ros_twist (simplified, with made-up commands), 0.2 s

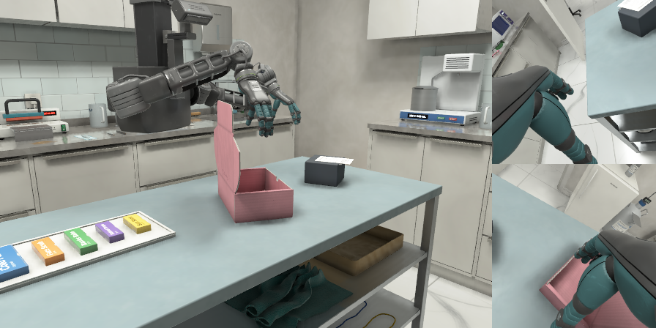R 612 -263 201, -11 9 -99, 84 -52 -14, 96, tips 15 -12 123, 21 106 124, 4 106 125, -13 107 122. L 489 249 155, 0 0 -100, -100 0 0, 96, tips 15 12 123, 21 -106 124, 4 -106 125, -13 -107 122. Base. Camera 1095 -1265 356, -45 86 -24, 89 46 -1

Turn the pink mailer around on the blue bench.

right_twist: {linear: {x: -0.003, y: -0.018, z: -0.070}, angular: {x: 0.02, y: 0.06, z: -0.22}}
right_gripper: {position: 0.081}
right_thumb: {thumb_x: 0.000, thumb_y: 0.055, thumb_z: 0.005}
right_index: {index_x: 0.000, index_y: -0.055, index_z: 0.005}
right_middle: {middle_x: 0.000, middle_y: -0.060, middle_z: 0.000}
right_ring: {ring_x: 0.000, ring_y: -0.060, ring_z: 0.000}
left_twist: {linear: {x: 0.000, y: 0.000, z: 0.000}, angular: {x: 0.00, y: 0.00, z: 0.00}}
left_gripper: {position: 0.096}
left_thumb: {thumb_x: 0.000, thumb_y: 0.000, thumb_z: 0.000}
left_index: {index_x: 0.000, index_y: 0.000, index_z: 0.000}
left_middle: {middle_x: 0.000, middle_y: 0.000, middle_z: 0.000}
left_ring: {ring_x: 0.000, ring_y: 0.000, ring_z: 0.000}
cmd_vel: {linear: {x: 0.000, y: 0.000}, angular: {z: 0.00}}
